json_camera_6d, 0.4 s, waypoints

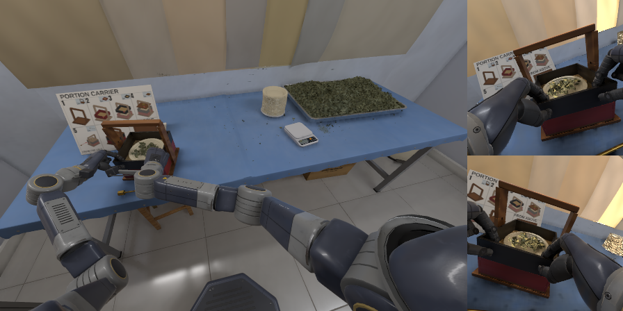R -332 28 681, -39 28 88, 5 -95 32, 2, tips 14 35 124, 21 52 126, 6 52 125, -10 43 56, -22 41 51. L -459 34 676, 33 24 91, 17 94 -31, 2, tips 15 -36 124, 23 -54 125, 6 -53 125, -10 -43 56, -22 -41 51. Base. Head -12 47. Camera 1382, 0 -68 -73
{"right": {"position": [-0.332, 0.028, 0.681], "rotation": [-0.920, -0.169, -0.355, 0.049, -0.945, 0.323], "gripper": 0.002, "thumb": [0.014, 0.035, 0.124], "index": [0.021, 0.052, 0.126], "middle": [0.006, 0.052, 0.125], "ring": [-0.010, 0.043, 0.056], "little": [-0.022, 0.041, 0.051]}, "left": {"position": [-0.459, 0.034, 0.676], "rotation": [0.927, -0.260, -0.272, 0.172, 0.936, -0.309], "gripper": 0.002, "thumb": [0.015, -0.036, 0.124], "index": [0.023, -0.054, 0.125], "middle": [0.006, -0.053, 0.125], "ring": [-0.010, -0.043, 0.056], "little": [-0.022, -0.041, 0.051]}, "base": [0.000, 0.000, 0.000], "head": [-0.209, 0.819]}

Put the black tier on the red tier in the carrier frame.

{"right": {"position": [-0.331, 0.029, 0.682], "rotation": [-0.920, -0.169, -0.354, 0.049, -0.945, 0.323], "gripper": 0.004, "thumb": [0.014, 0.033, 0.124], "index": [0.022, 0.054, 0.126], "middle": [0.006, 0.053, 0.125], "ring": [-0.011, 0.043, 0.056], "little": [-0.021, 0.041, 0.051]}, "left": {"position": [-0.460, 0.034, 0.676], "rotation": [0.926, -0.261, -0.273, 0.172, 0.935, -0.310], "gripper": 0.004, "thumb": [0.015, -0.035, 0.124], "index": [0.023, -0.056, 0.125], "middle": [0.006, -0.054, 0.125], "ring": [-0.010, -0.043, 0.056], "little": [-0.021, -0.041, 0.051]}, "base": [0.000, 0.000, 0.000], "head": [-0.208, 0.819]}
